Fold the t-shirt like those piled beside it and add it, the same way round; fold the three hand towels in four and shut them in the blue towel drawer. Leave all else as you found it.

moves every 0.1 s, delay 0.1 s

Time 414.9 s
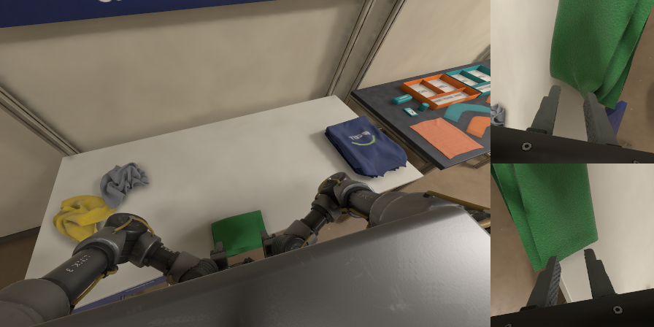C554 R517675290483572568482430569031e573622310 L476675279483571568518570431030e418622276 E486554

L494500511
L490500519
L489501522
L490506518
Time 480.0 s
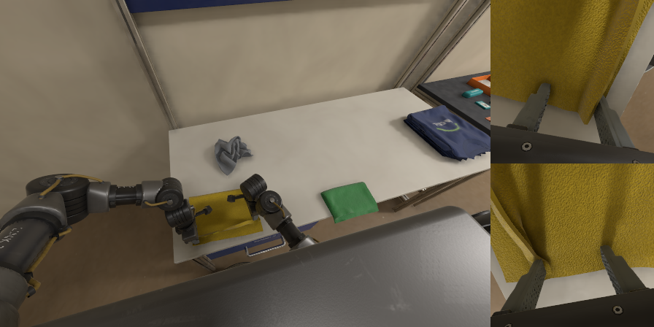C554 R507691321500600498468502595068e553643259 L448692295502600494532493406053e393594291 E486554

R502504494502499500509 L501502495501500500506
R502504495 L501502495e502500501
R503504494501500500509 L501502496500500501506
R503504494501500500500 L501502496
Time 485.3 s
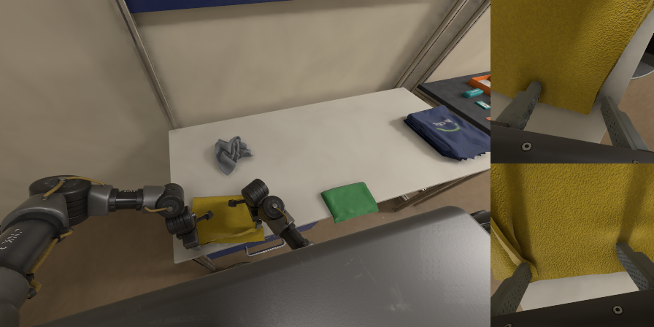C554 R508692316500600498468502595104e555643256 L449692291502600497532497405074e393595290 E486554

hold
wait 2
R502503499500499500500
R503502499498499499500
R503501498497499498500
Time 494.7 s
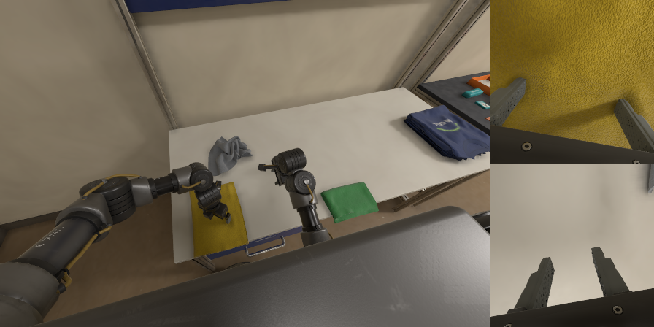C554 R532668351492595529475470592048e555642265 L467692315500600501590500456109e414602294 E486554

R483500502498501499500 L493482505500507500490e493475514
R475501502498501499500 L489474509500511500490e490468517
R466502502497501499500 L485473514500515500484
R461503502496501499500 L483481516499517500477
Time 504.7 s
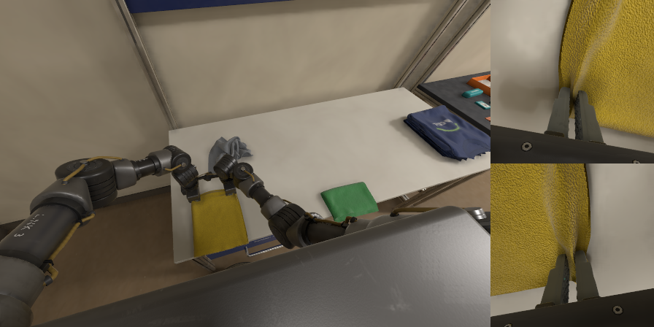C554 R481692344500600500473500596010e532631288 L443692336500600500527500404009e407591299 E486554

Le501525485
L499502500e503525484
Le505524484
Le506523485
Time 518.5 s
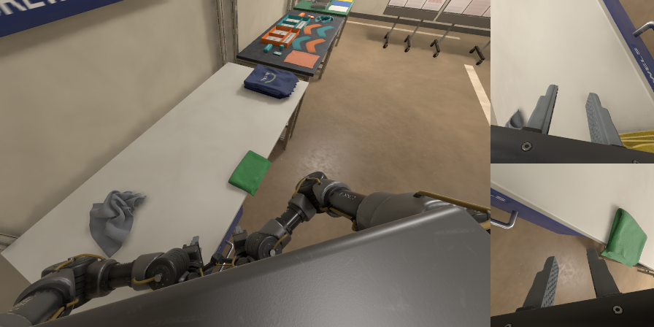C554 R493672292484572567483431570036e555622310 L456672283484572568517570430036e394627252 E486554

hold
hold
hold
hold
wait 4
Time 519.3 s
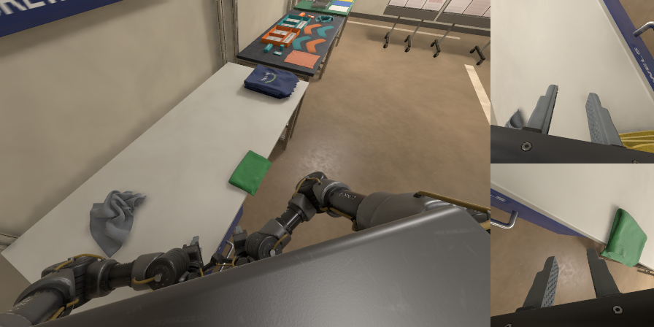C554 R493672292484572567483431570036e555622310 L456672283484572568517570430036e394627251 E486554

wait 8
B501500500
hold
hold
hold
hold
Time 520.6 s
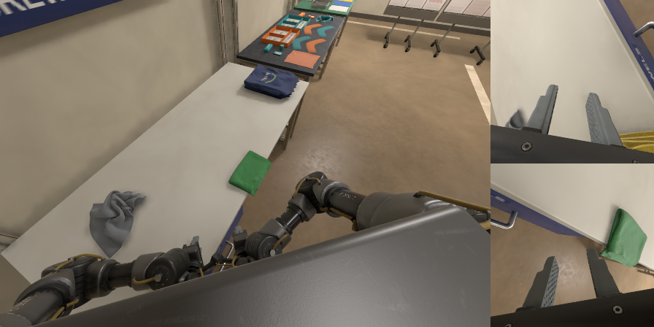C554 R493672292484572567483431570036e555622310 L456672283484572568517569430036e394627251 E486554

hold
hold
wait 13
B500500499
B500500495
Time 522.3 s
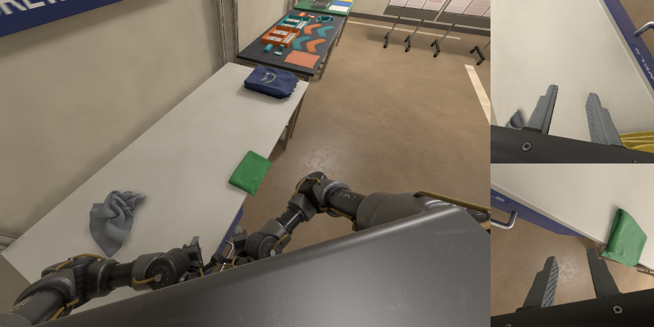C554 R493672292484572567483431570036e555622310 L456672283484572568517570430036e394627251 E486554

B500500492
B500500492
hold
hold
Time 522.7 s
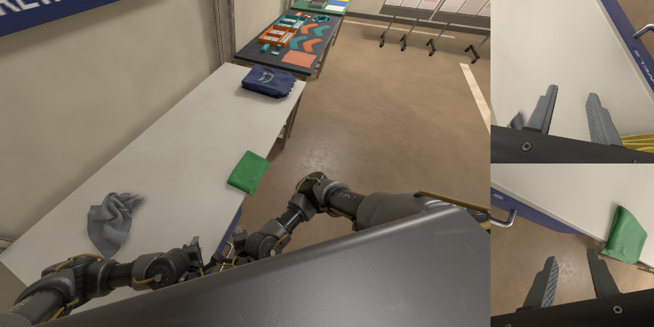C554 R493672292484572567483431570036e555622310 L456672283484572568517570430036e394627251 E486554

hold
hold
hold
hold
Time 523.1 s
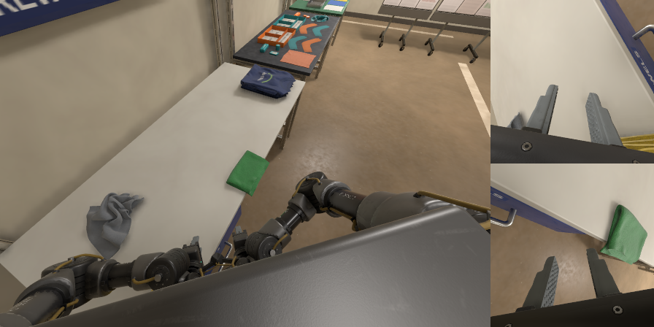C554 R493672292484572567483431570036e555622310 L456672283484572568517570430036e394627251 E486554

hold
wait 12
B491500500
B477500500
B461500500
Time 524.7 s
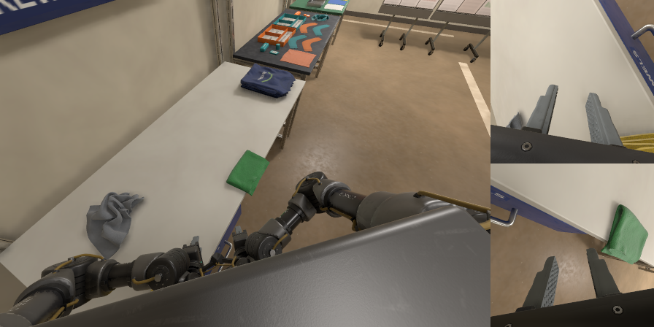C554 R493672291484573567483431571036e555622309 L456672282484572567517569430036e394627251 E486554

B450500500
B444500501
B443500501
B449500500
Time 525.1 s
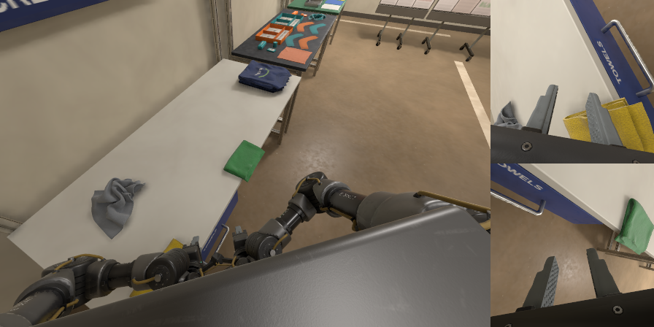C554 R493671292484572567484431570036e554623314 L456672283484572568517570430036e393627255 E486554

B460500500
B474500500
B489500499
B499500491
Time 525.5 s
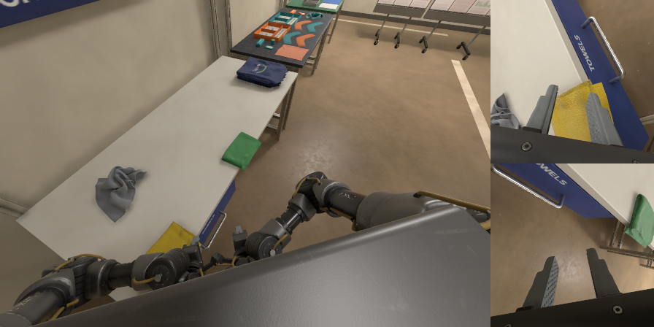C554 R493671293484572568484430570036e554623312 L456672283484572568517570430036e394627253 E486554

B501500477
B500500461
L502499499 B500500449
R503499497 B500500438
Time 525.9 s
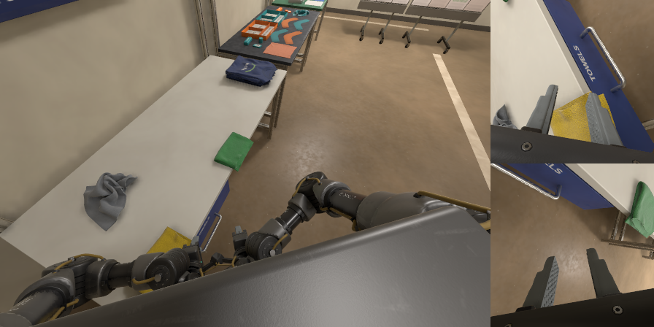C554 R493672292484572567483431570036e554622310 L456672282484572568517569430036e394627249 E486554

B500500431
B500500425
B500500424
B500500425
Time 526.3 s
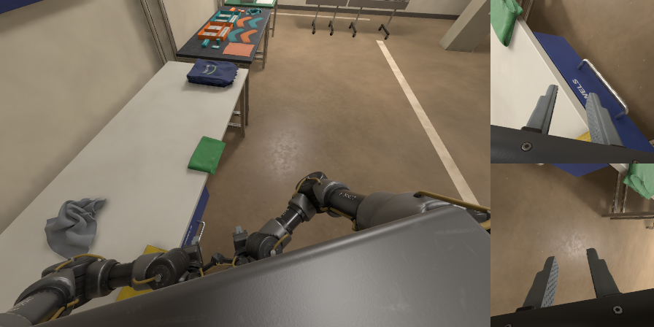C554 R493672292484572567483431570036e552622311 L456672283484572568517569430036e393627248 E486554

B500500429
L501500499 B500500436
R500500500 B500500446
B500500458
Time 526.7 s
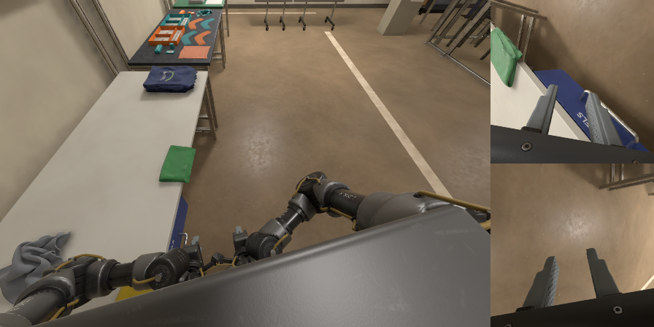C554 R493672292484572567484431570036e553622311 L456672283484572568517570430036e393627249 E486554

L499500500 B500500472
R499500500 B501500487
L499500499 B506500497
B517500501
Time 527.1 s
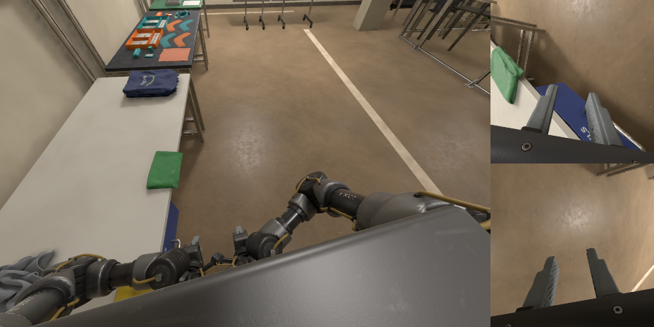C554 R493672292484572567484431570036e555622310 L456672283484572568517570430036e394627251 E486554

B531500501
B545500501
B555500500
L499501504 B560500500
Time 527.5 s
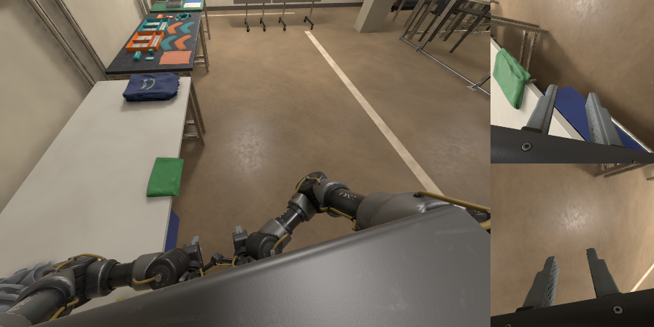C554 R493671292484572568484431570036e555623308 L456672283484572568517570430036e395627250 E486554

B563500500
B560500501
B555500500
B546500500
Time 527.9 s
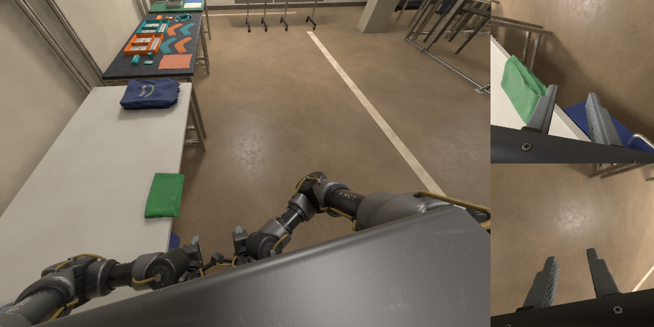C554 R493672292484572567483431570036e556622307 L456672283484572568517569430036e395627248 E486554

R500499498 B535500500
B520500500
B507500501
B502500505
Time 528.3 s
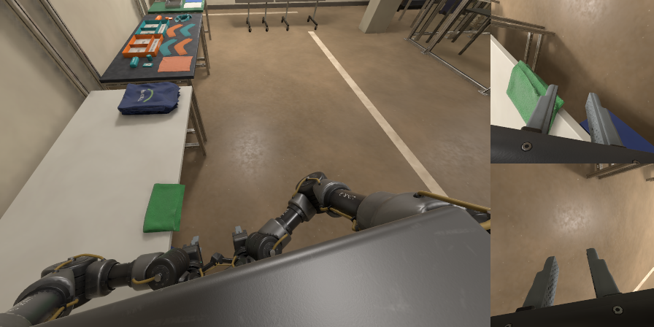C554 R493672291484573567483431571036e555622308 L456672282484572567517569430036e395627249 E486554

B502500511
B504500517
B506500523
B508500530
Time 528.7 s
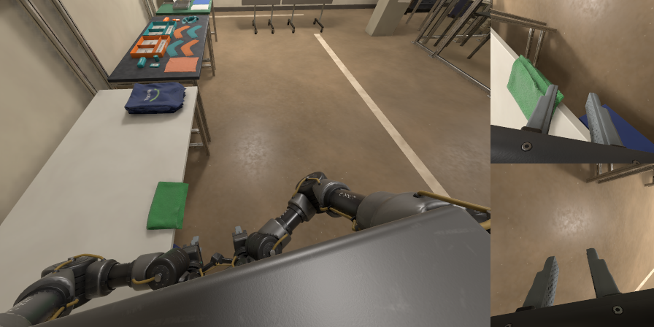C554 R493671292484572567484431570036e555623310 L456672283484572568517570430036e394627252 E486554

B510501536
B512501541
B513501545
L499500500 B514501551
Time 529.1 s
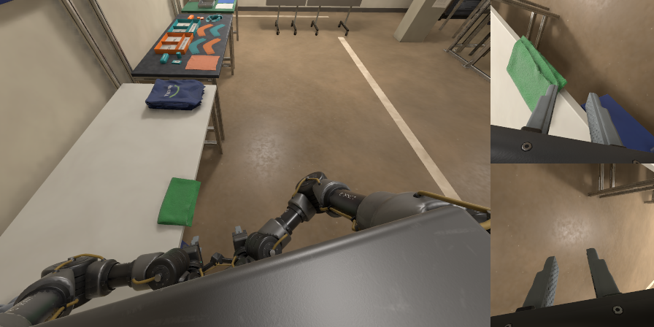C554 R493671292484572567484431570036e556623309 L456672283484572568517570430036e395627253 E486554

B516501556
R499500500 B518501560
B519501564
B519502570
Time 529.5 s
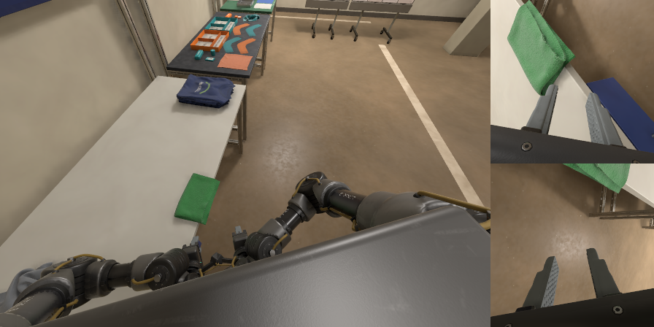C554 R493672292484572567483431570036e557623308 L456672283484572568517570430036e395627253 E486554

B520502574
B522502577
B523502577
B523502580
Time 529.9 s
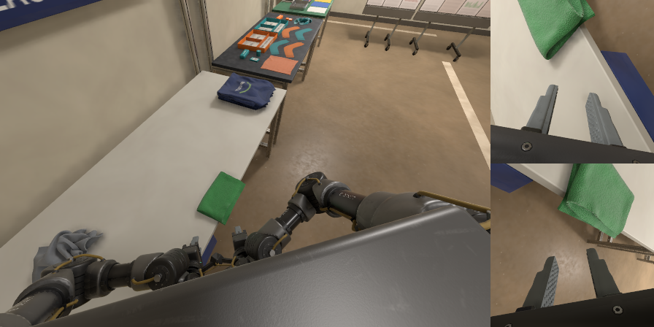C554 R493672292484572567483431570036e557623308 L456672283484572568517570430036e395627253 E486554

B524502583
B524502586
B524502586
B525502587
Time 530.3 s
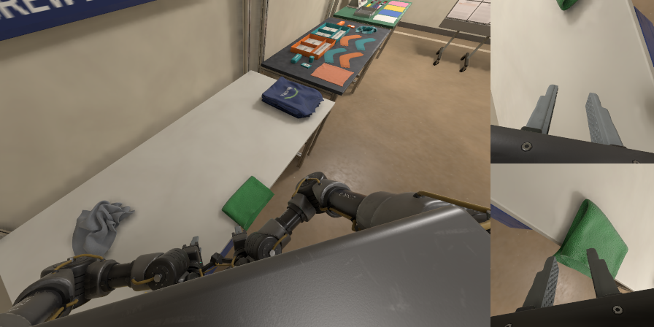C554 R493672292484572567483431570036e557623307 L456672282484572568517569430036e395627253 E486554

B526503589
B525503589
B524503587
B524503585
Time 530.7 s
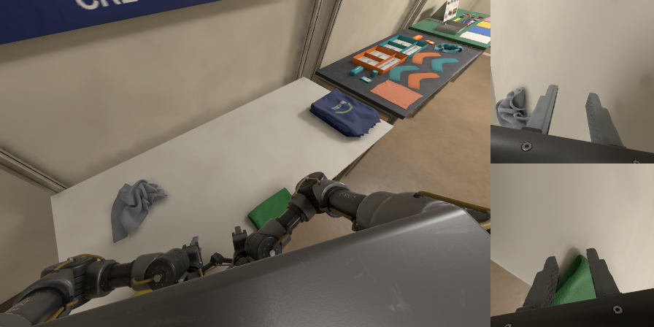C554 R493672292484572567483431570036e558622307 L456672282484572568517569430036e395627253 E486554

B524503584
B524503583
B523502580
B522502577
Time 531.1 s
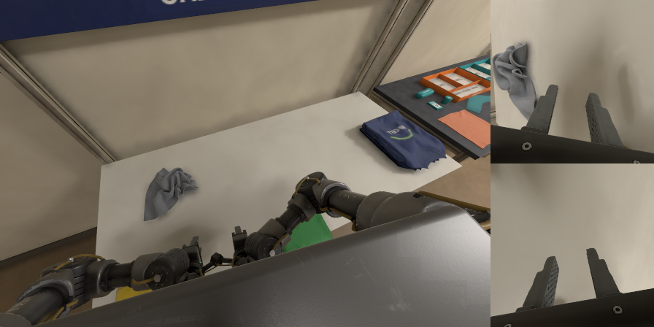C554 R493672292484572567483431570036e557623307 L456672283484572568517569430036e395627253 E486554

B522502577
B521502574
B519502570
B518502567
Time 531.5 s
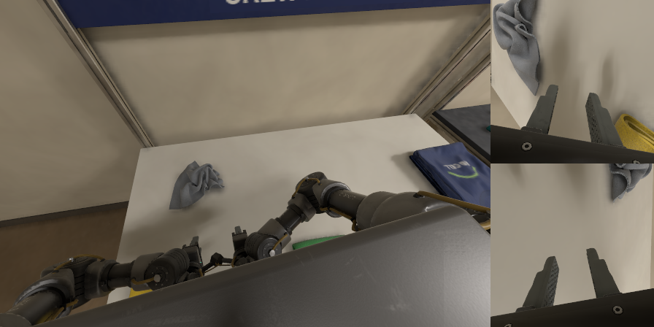C554 R493672292484572567483431570036e557623308 L456672283484572568517569430036e395627253 E486554

B517502562
B516502556
B515502552
B513502547
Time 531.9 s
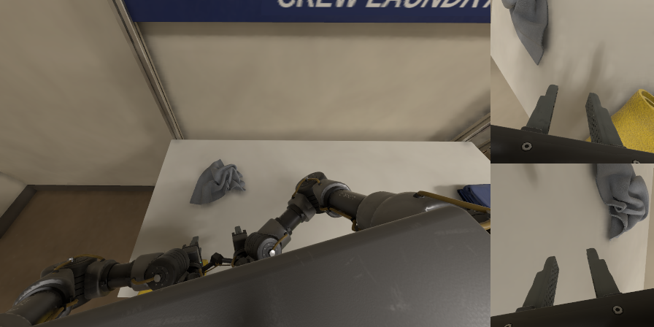C554 R493672292484572567483431570036e557623308 L456672283484572568517569430036e395627253 E486554

B511502541
B510502536
B508501530
R501500500 L501500500 B506501525
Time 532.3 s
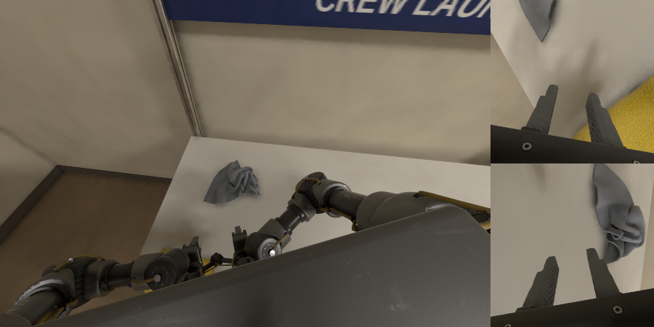C554 R493672292484572567483431570036e556623309 L456672283484572568517570430036e394627252 E486554

B505501519
B503501514
hold
hold
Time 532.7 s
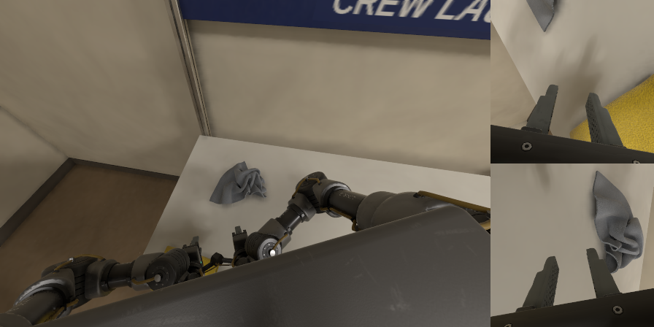C554 R493672292484572567483431570036e555622310 L456672283484572568517569430036e394627251 E486554

hold
R502498503499500500500 B500500500
R504497509498499500500
R508493518497499499500
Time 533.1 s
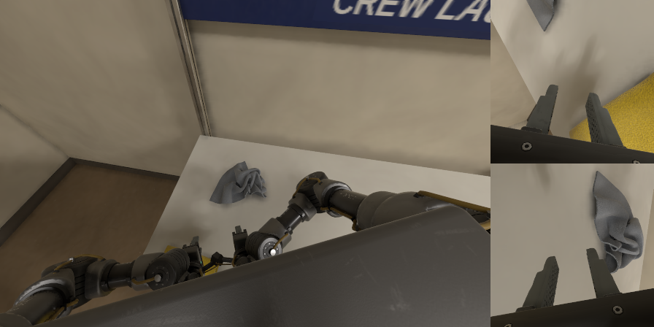C554 R493671293484573567483431571036e555622311 L456672283484572568517570430036e394627252 E486554

R511490525495498498500
R514487534493498498500
R515486541492497498500
R515485547491497498500
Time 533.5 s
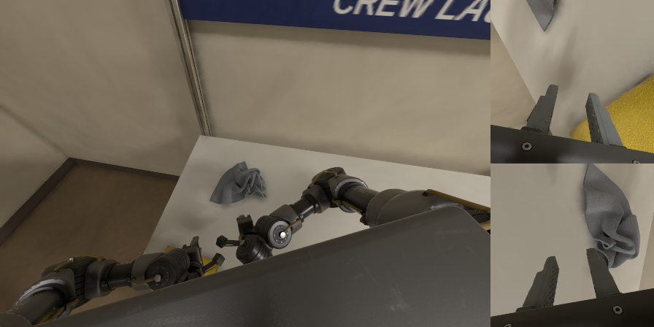C554 R498667303485578561480437575036e567620313 L456672283484572568517570430036e394627251 E486554

R514485548491496498500
R512486548491497498500
R511489546492497498500
R510492547492497498500
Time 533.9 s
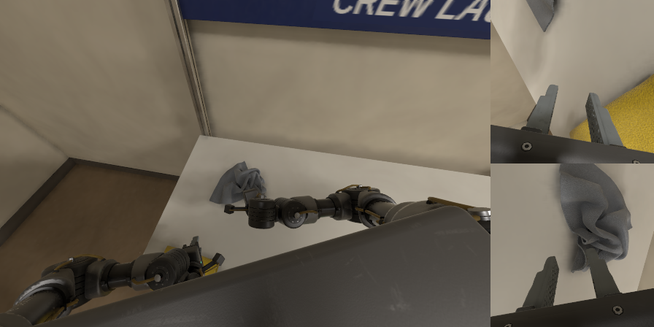C554 R502662321485586549475449582036e587625301 L456672283484572568517569430036e394627251 E486554

R510495549492497497500
R509498550492497497500
R507501550491497496500
R503503549491497496500
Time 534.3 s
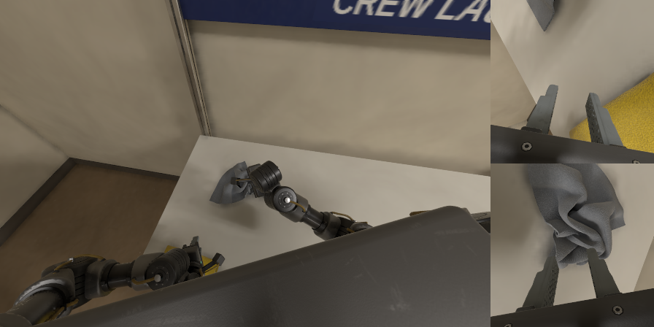C554 R507660341486591538469460586036e575638280 L456672283484572568517570430036e394627252 E486554

R498502550490497495500
R492502550490497495500
R488501552490497495500
R484502551490497496500
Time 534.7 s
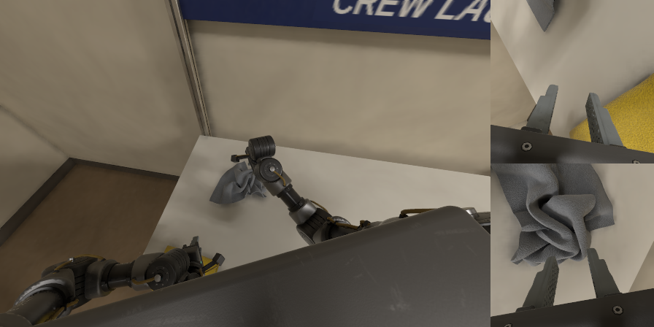C554 R506661360490596525463474589036e555636286 L456672283484572568517570430036e394627251 E486554

R482502549491497496500
R482502542492497497500
R484502536493498497500
R488502525495498498500
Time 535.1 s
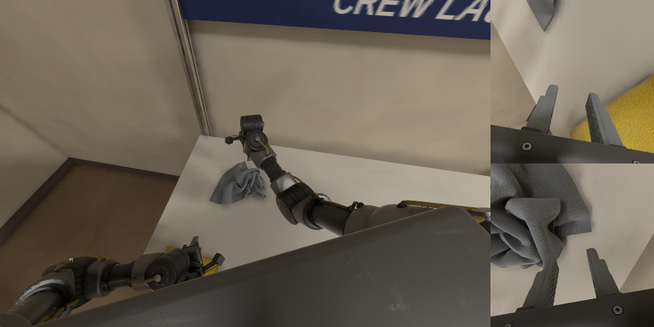C554 R501662378495599512459487590036e539625302 L456672283484572568517570430036e394627251 E486554

R491501516497499499500
R494500507
R496499502500500500500
hold
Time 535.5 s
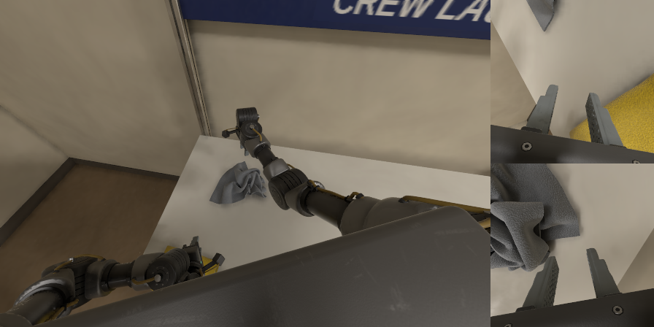C554 R498663384496600508458491590036e532617310 L456672283484572568517569430036e394627251 E486554

hold
hold
hold
L502502502500500499500
L504505507499500497500
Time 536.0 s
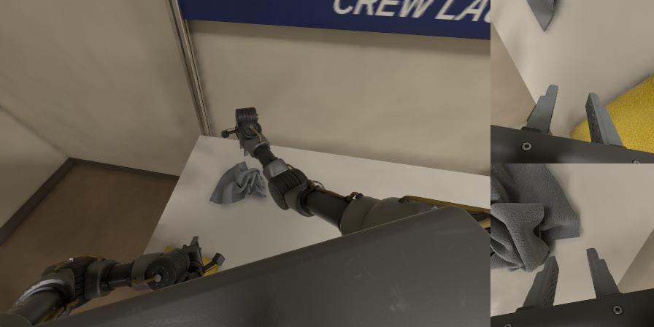C554 R497663384496600508457491590036e532617310 L456672283484572568517569430036e394627251 E486554

L508509513498499495500
L511512519496499492500
L513515525495498490500
L514516530493497489500
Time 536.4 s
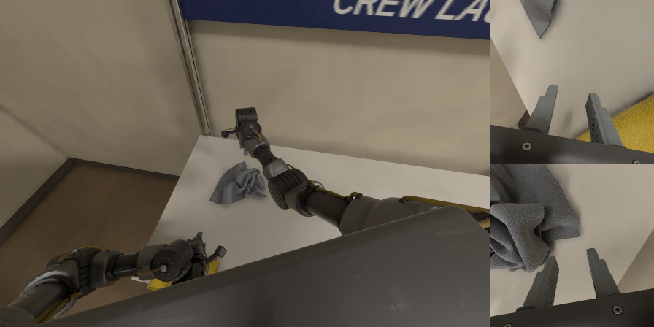C554 R497663384496600508457491590036e532617310 L459676288490575565523566428036e395626256 E486554

L514517533491495489500
L513516536488494488500
L511513538487492487500e509470543
L507508540486489488500e512466547
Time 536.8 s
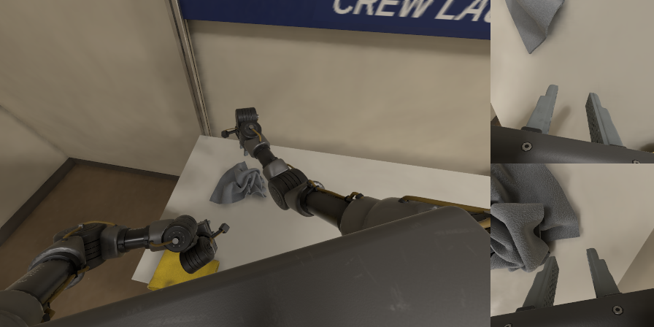C554 R497663384496600508457491590036e532617310 L464682302497584555538552423036e398619270 E486554

L504503541484486489500e515462546
L501497539483483491500e514460543
L498489537482481492500e515456540
L496483535483480494500e516455538
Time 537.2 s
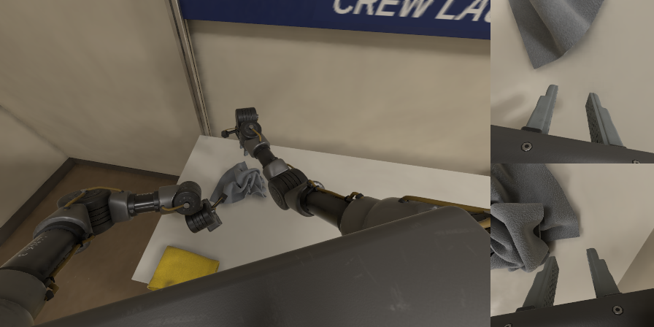C554 R497663384496600508457491590036e532617310 L465683317501593537559529425036e403605287 E486554

L496477532484479495500e515455533
L497473527485478496500e516456529
L497469524486478497500e515457524
L498469520487480498500e514463519
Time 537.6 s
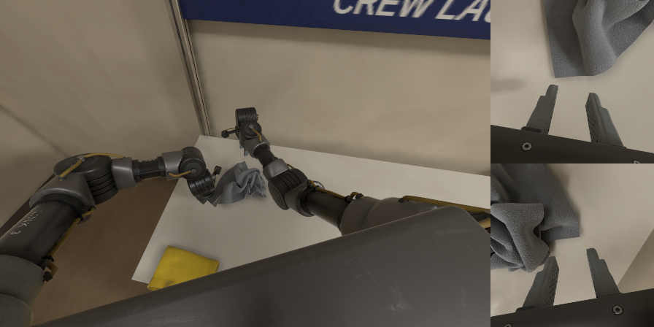C554 R497663384496600508457491590036e532617310 L464674329499599517580510441036e409588301 E486554

L499470516489482498500e514467516
L500474512491485498500e510472512
R500499500 L500480509494488499500e507478508
L500486506496492500500e506486505
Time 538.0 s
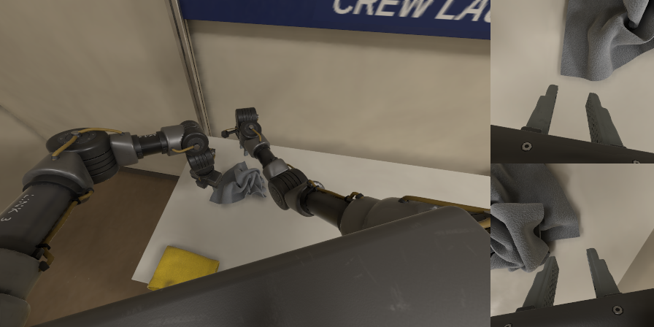C554 R497663384496600508457491590036e532617310 L463663335500600503592501460036e413574307 E486554

hold
L501497501499499500500
hold
R500500500
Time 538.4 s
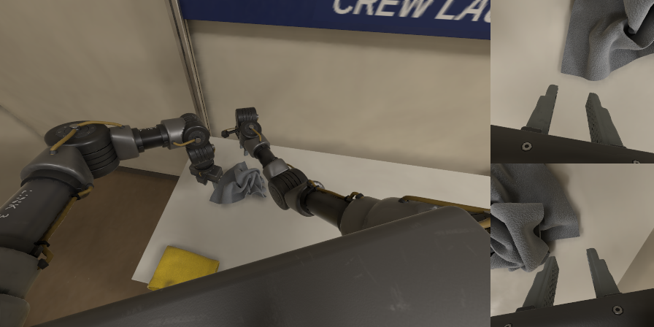C554 R497663384496600508457491590036e532617310 L464660336500600500594500465036e415571309 E486554

hold
R500501500
R500505500e498503501 L500505500e499505500
R500513500e498512501 L500513500e499513500
R500521499e499520501 L499522500e499521500
R500526500e500524500 L499526500e499525500
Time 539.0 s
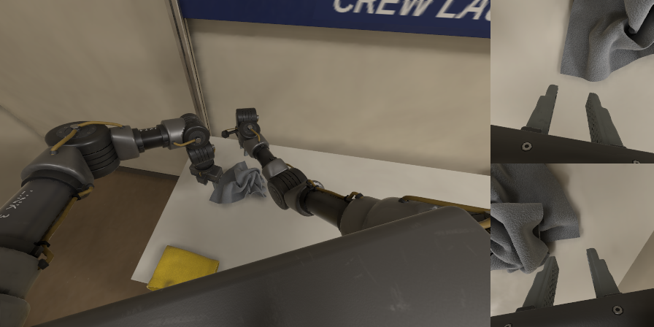C554 R497663384496600508457491590036e531616311 L464661336500600500594500465036e415571309 E486554

R500525500e500524500 L500525500e499524500
R500520500e501522501 L501520500e499521500
R500510500e501514501 L501510500
hold
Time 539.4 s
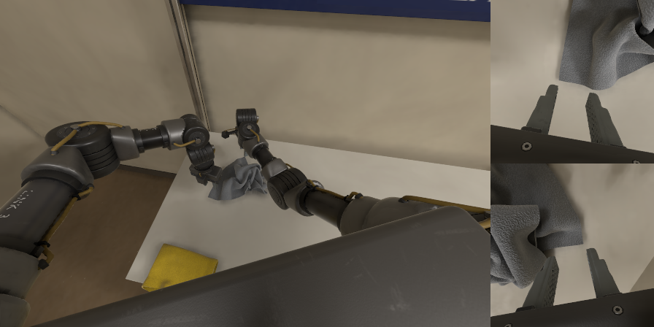C554 R497663384496600508457491590036e531616310 L464661336500600500594500465036e415571308 E486554

hold
hold
hold
hold
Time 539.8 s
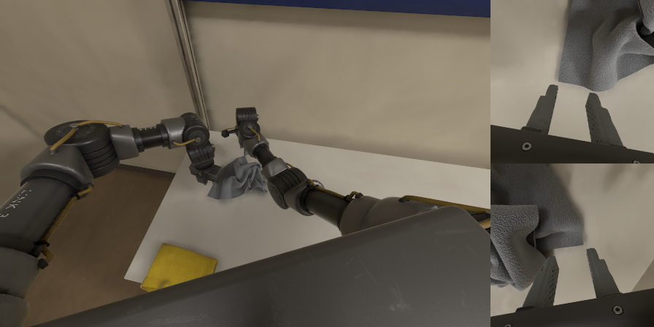C554 R497662384496600508457491590036e532616311 L464660336500600500594500465036e415570309 E486554

R500503500499500500500 L500504500
R499506499499501499500 L500507499500499500500e501499500
R498512499498502499500 L500513499e504499501
R498516500497503499500 L500518499500498500500e504503500
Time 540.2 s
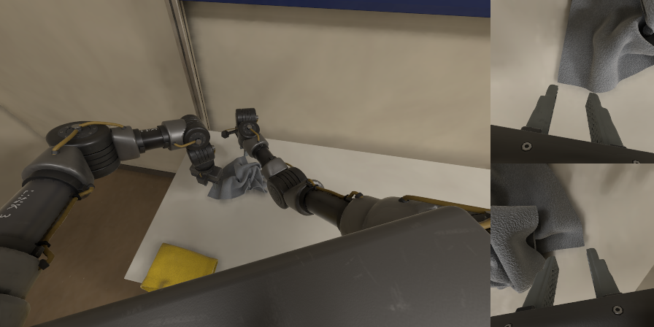C554 R497664384497600507458492590036e531616311 L464662336500600500594500465036e415571309 E486554

R499520500496504498500 L501523499500498500500
R499521500496504498500 L501524499500498500500
R498521500496504498500 L501524500501498500500
R499521499497504499500 L500524499501497500500
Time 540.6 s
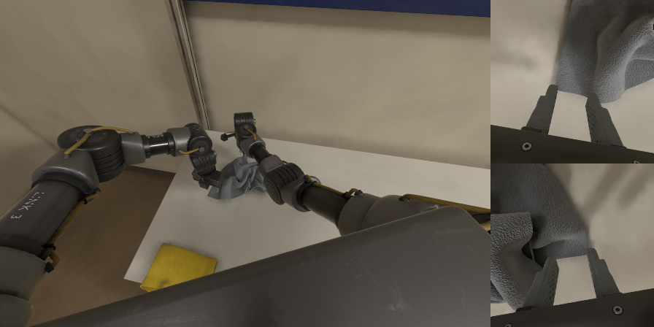C554 R497672384499600502462498593036e528613312 L464670336500600500595500468036e418574308 E486554

R500520499 L500523499
R501519499 L500521499
R500514500500500500500 L500516500
R500509500 L500511500
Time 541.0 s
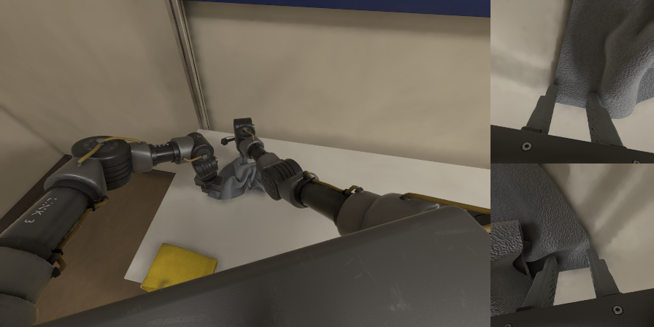C554 R497680384500600500465500594036e526610314 L464679336500600500595500470036e420580307 E486554

R500504500 L500505500
L500503500
R500503500
hold
hold
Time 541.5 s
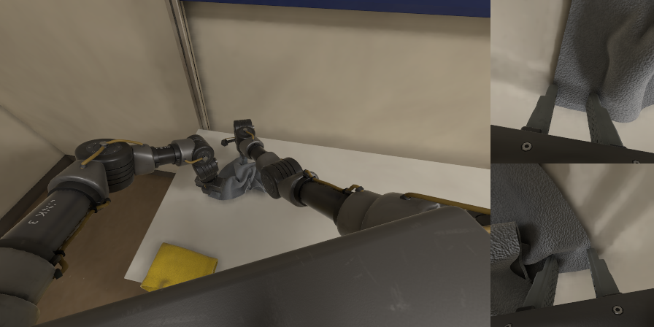C554 R496681384500600500465500594036e526609315 L464681336500600501595500470036e420582307 E486554

R500503500500500500496 L500503500500500500496
hold
L500503500499500500497
R500503500500500500497
hold
